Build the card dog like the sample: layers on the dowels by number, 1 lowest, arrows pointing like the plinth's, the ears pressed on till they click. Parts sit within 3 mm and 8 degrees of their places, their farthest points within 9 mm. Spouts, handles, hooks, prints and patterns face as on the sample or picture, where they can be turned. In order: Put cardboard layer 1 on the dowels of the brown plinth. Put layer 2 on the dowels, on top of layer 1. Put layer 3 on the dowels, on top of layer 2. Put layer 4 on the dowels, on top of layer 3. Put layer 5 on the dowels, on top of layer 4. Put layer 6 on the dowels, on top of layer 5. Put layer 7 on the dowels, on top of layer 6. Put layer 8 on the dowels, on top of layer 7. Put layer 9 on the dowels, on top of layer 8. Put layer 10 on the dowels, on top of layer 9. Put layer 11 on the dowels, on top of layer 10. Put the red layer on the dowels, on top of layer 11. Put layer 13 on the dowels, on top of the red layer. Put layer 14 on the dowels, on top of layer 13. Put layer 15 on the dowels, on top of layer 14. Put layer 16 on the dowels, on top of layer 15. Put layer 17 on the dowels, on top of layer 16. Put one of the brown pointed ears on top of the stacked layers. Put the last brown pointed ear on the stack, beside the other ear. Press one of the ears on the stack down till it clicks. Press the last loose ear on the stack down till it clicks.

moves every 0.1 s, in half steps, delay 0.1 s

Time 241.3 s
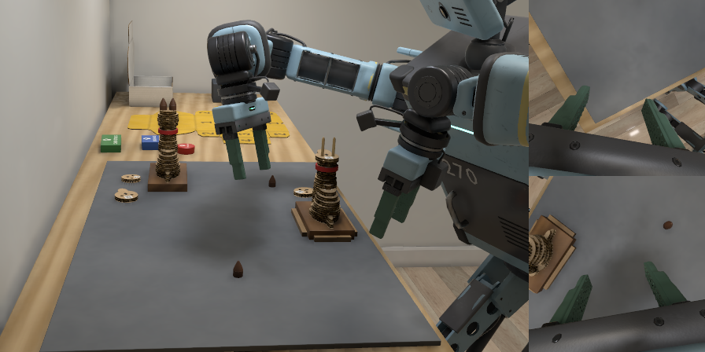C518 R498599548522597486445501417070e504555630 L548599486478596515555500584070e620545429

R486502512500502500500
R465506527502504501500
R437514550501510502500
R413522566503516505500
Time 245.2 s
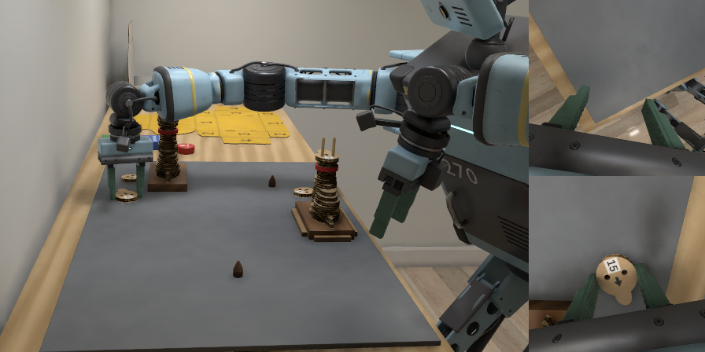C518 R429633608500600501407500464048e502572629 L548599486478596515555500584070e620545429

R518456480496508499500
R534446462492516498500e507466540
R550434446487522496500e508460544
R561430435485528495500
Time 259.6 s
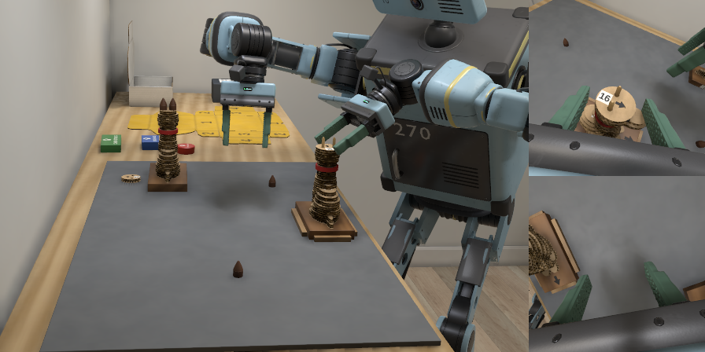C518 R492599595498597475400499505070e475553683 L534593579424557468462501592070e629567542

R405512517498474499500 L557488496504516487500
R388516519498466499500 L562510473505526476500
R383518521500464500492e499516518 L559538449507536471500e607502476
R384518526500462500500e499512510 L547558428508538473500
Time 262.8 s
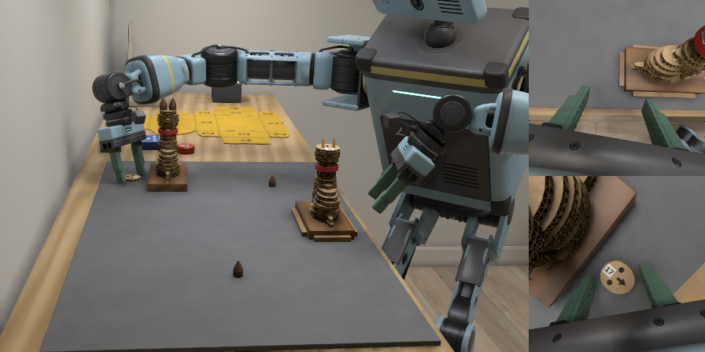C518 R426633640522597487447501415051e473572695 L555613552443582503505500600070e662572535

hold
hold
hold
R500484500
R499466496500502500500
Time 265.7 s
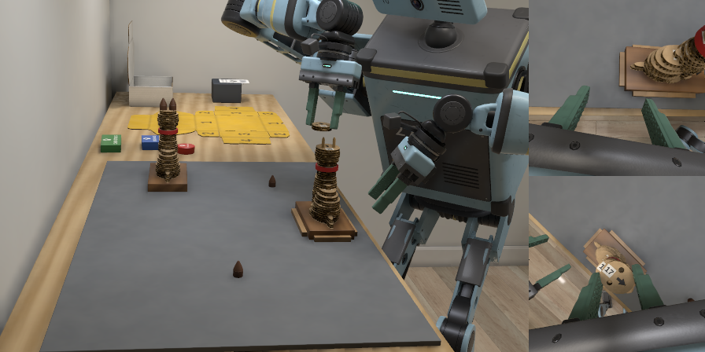C518 R531583580487596477411499546040e490534654 L556613552443582503505500600070e662572535

R511512497
hold
hold
hold
R498508499
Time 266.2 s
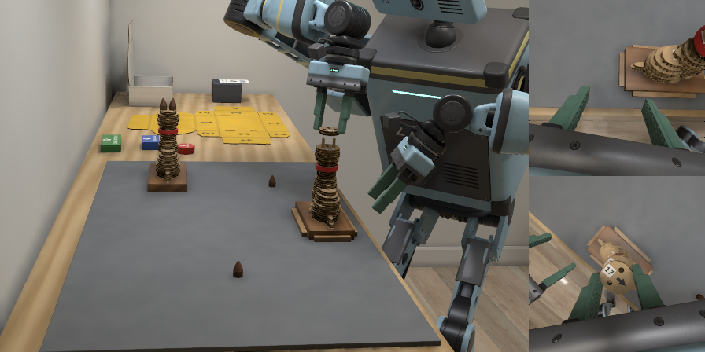C518 R534585580488597477412500548040e492533652 L556613552443582503505500600070e662572535

R500514500
R500516500
R500514500
hold
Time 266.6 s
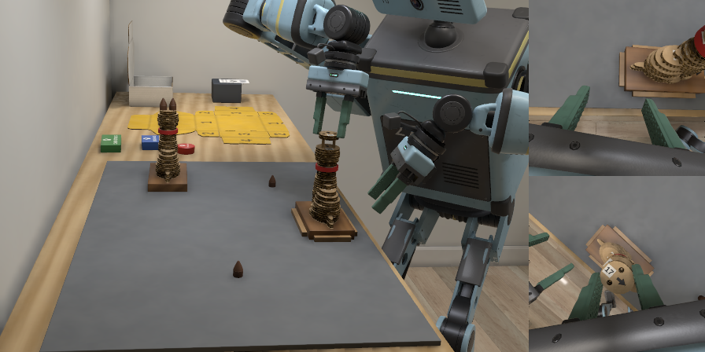C518 R534588580488597477412500548040e492534651 L555613552443582503505500600070e662572535

R500504500
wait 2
R500512500
R500520500
R500524500
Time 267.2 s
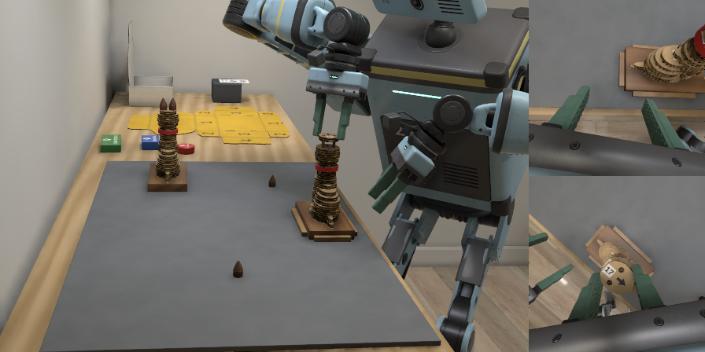C518 R534589580487597477412500548040e491535651 L556613553443582503505500600070e662572535

R500520500
R500514500
hold
hold
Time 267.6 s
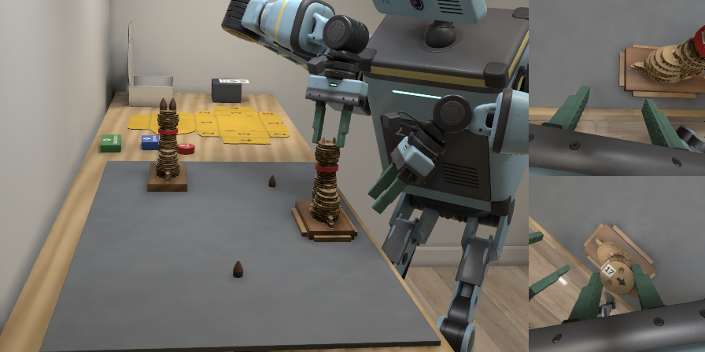C518 R534592580488597477412500548040e491536651 L556613552443582503505500600070e662572535

R500502500500500500519
R499498502
R501484504
R500470508
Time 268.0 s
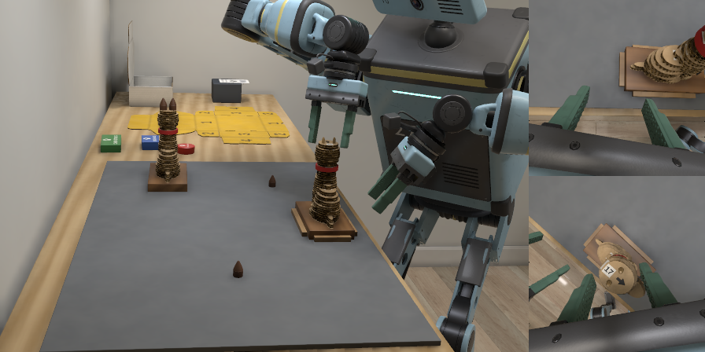C518 R534592580488597477412500548059e491536651 L555613552443582503505500600070e662572535

R476462503502504501500
R443464493502508501511 L499500502500500500468
R406484486500508500500e480508532 L494498519500502500500
R379508485501506498500e473522536 L491498543500506500500
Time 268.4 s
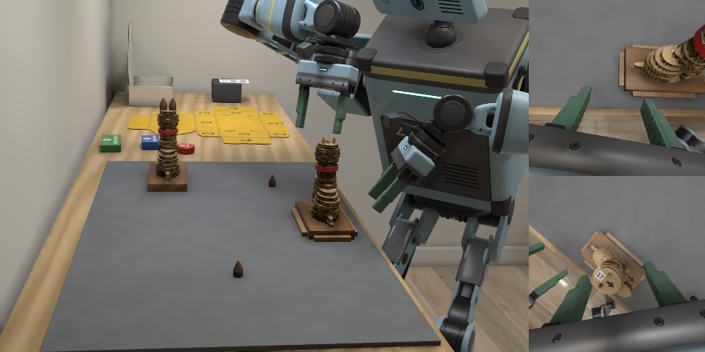C518 R526585580487597478414499551070e490535654 L555613553443582503506500600059e662572535

R369530490501506498500 L490498583500510500500
R372544495 L490498618500516500500
R379552501499504502500 L482498635499520502500e436494506
R391550503499504502500 L473502640501522502500e417496513
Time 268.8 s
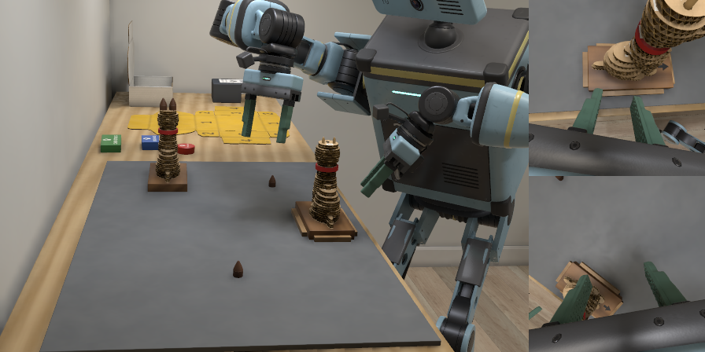C518 R498592578487597479416500554070e483542662 L553613573443582508515500599038e655572536

R418538502499504502500 L457506637503524503500e402504519
R448522499 L444510631503526505500e393510528
R475508499 L432510624502526507500e387514541
R492500500 L423508619502524507500e389516550
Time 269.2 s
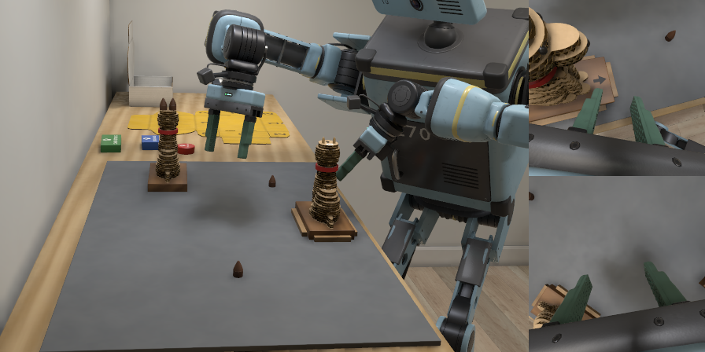C518 R482599578486597479417500556070e480548666 L542614602443580520533500594038e634573540

L414512612504524507500e392520561
L406514603504524507500e400524568
L406518591504522507500e415522568
L414522577504520507500
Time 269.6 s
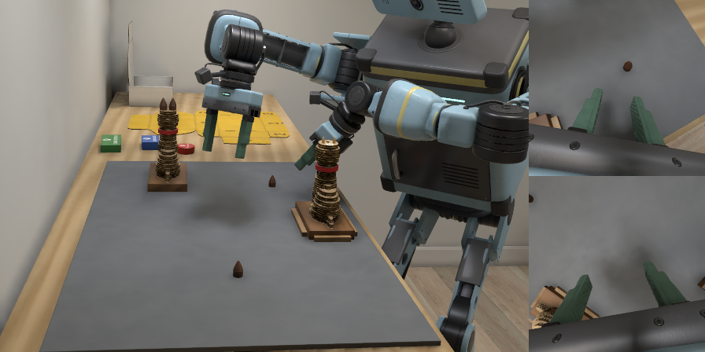C518 R482599578486597479417500556070e480548666 L523617626444577532549500587038e611576553

L439526551503512505500
L463530526501506502500
L484520506
hold
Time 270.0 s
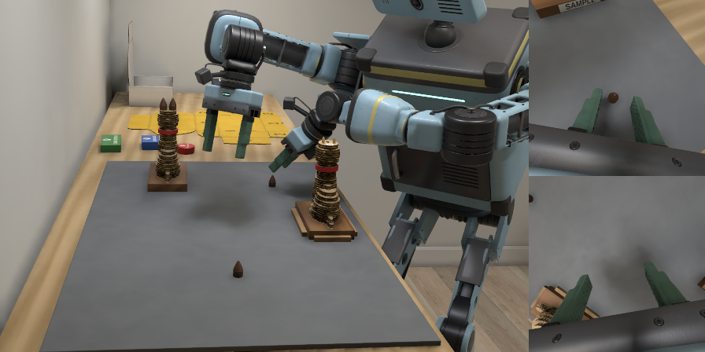C518 R482599578486597479417500556070e480548666 L511623636445575537556500583038e599581564

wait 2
L500500500
hold
L498508501
L493522504
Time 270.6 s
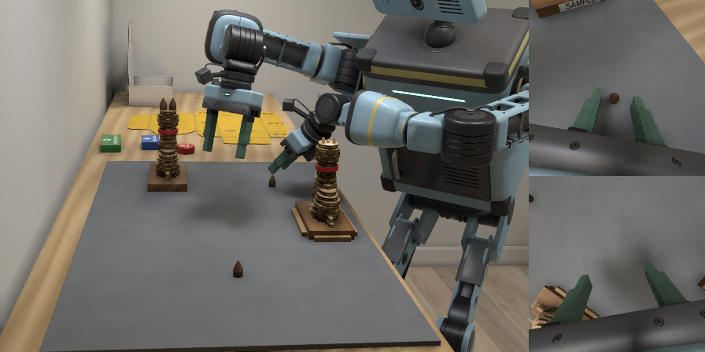C518 R482599578486597479417500556070e480548666 L511623636445575537556500583038e599582564

L488532507
L487536509
L491532508
L493524504
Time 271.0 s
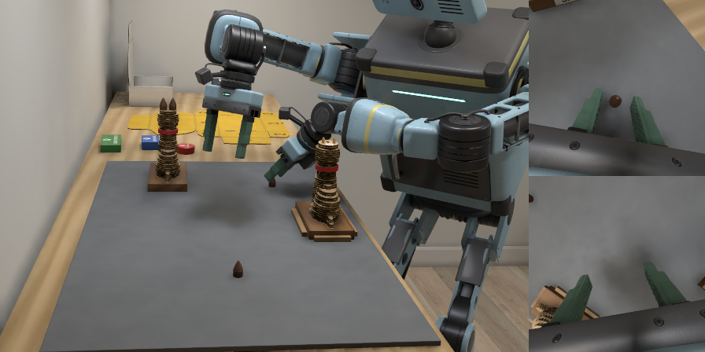C518 R482599578486597479417500556070e480548666 L509629637445575537556500583038e598585567

L495516503
hold
hold
L500500500500500500470
